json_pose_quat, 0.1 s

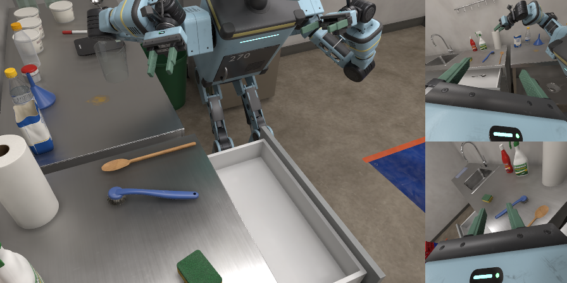R 481 -473 1194, 82 -43 -38, -54 -80 -26, 44. L 408 75 1175, 18 -98 -7, -90 -13 -41, 110. Camera 1248 -633 1665, -67 27 -69, 38 93 -1
{"right": {"position": [0.481, -0.473, 1.194], "rotation": [0.053, 0.769, -0.311, 0.556], "gripper": 0.044}, "left": {"position": [0.408, 0.075, 1.175], "rotation": [0.320, 0.451, -0.576, 0.603], "gripper": 0.110}}

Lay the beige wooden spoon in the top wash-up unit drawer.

{"right": {"position": [0.486, -0.476, 1.174], "rotation": [0.065, 0.774, -0.374, 0.508]}}
